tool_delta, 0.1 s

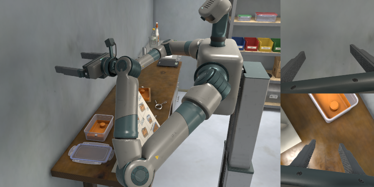R -125 803 1435, -27 94 -20, -62 0 79, 66. L -267 314 914, -86 8 51, 50 -9 86, 128. Base. Camera 907, -1 44 90, 100 2 0

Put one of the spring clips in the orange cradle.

R442460493496498512500 L500500500500500500500 B500500500
